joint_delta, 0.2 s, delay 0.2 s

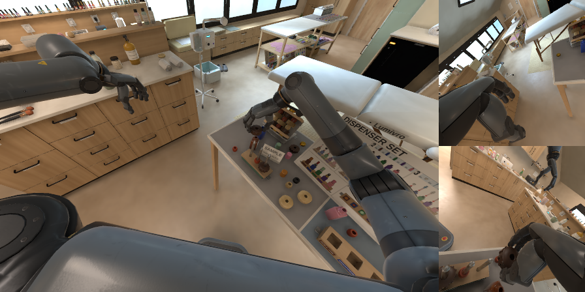R joints 48 34 -31 90 85 -88 -49, 583 -69 1072, 0 1 -100, -11 99 1, 47, tips 17 14 123, 26 77 125, 6 77 124, -15 71 121. L joints 71 116 -75 128 86 -44 32, 520 391 1189, 0 0 -100, -100 8 0, 62, tips 16 -7 124, 27 -86 125, 6 -86 124, -16 -86 121. Torso joints 777. Base. Camera 124 13 1524, 60 10 -79, 17 -99 0

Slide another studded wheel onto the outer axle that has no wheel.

R460513498543491513504485t501513499i499492499m500495499r500500500 L500500500500500500500501t500500500i500500500m500499500r500500500 B500500500
